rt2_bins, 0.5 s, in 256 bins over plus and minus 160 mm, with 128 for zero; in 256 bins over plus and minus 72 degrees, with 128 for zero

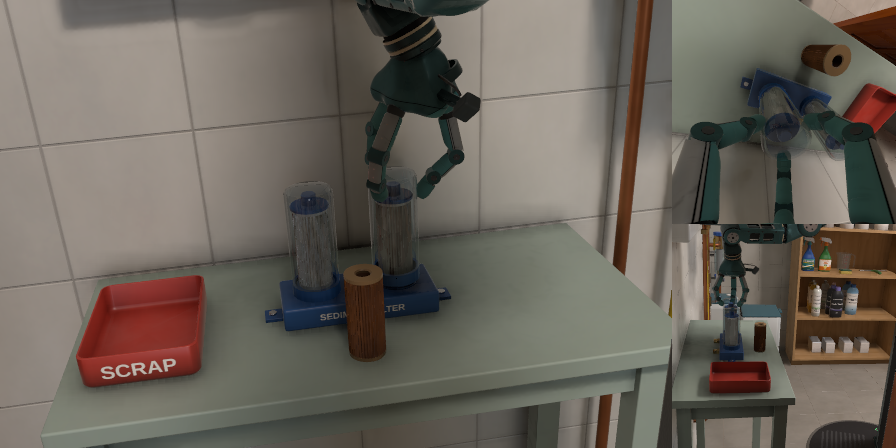R 570 221 161, -3 24 -97, -13 96 24, 51, tips 0 -33 151, 30 17 152, -30 17 152. Camera -214 147 454, 90 17 -40, 15 -99 -7

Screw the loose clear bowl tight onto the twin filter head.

0 127 128 128 128 128 23 192 128 128 128 128 128 128 128 128 128
